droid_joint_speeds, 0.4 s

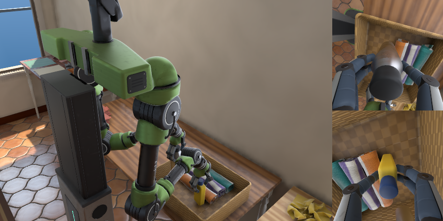R joints -14 -20 118 -18 -62 -152, 397 -172 921, 0 0 -100, -98 18 0, 29, tips 0 -23 145, 12 24 147, -12 23 146. L joints -44 -4 121 -31 -90 -135, 389 -1 1019, 0 0 -100, 99 14 0, 50, tips 0 34 145, 12 -34 146, -12 -32 146. Torso joints 757. Base. Camera -410 -828 1920, 58 66 -48, 76 -65 1

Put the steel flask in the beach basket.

[0.00, 0.00, -0.04, -0.01, 0.04, 0.01, 0.89, 0.000, 0.000, 0.000, 0.000, 0.000, 0.000, 0.000, 0.000, 0.000, 0.00, -0.01, -0.02, 0.00, 0.02, 0.01, 0.72, 0.000, 0.000, 0.000, 0.000, 0.000, 0.000, 0.000, 0.000, 0.000, 0.000, 0.000, 0.000, 0.000]
